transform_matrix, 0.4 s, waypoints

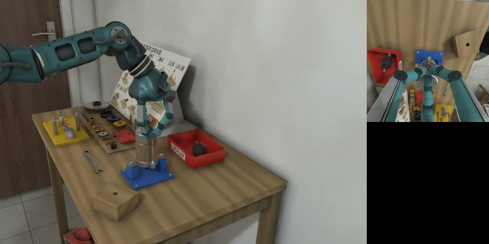R 564 -7 151, 5 1 -100, -87 49 -4, 7, tips 0 -12 153, 10 6 152, -10 6 152. Base. Camera 187 -659 494, 54 75 -39, 81 -58 2
matrix: -0.493 -0.869 0.053 0.564 -0.870 0.494 0.007 -0.007 -0.032 -0.042 -0.999 0.151; gripper: 0.007; thumb: 0.000 -0.012 0.153; index: 0.010 0.006 0.152; middle: -0.010 0.006 0.152
base: 0.000 0.000 0.000

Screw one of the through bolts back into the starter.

matrix: -0.969 -0.241 0.051 0.565 -0.241 0.971 0.001 -0.006 -0.050 -0.011 -0.999 0.150; gripper: 0.000; thumb: 0.000 -0.001 0.146; index: -0.001 -0.001 0.144; middle: 0.001 0.000 0.145
base: 0.000 0.000 -0.001
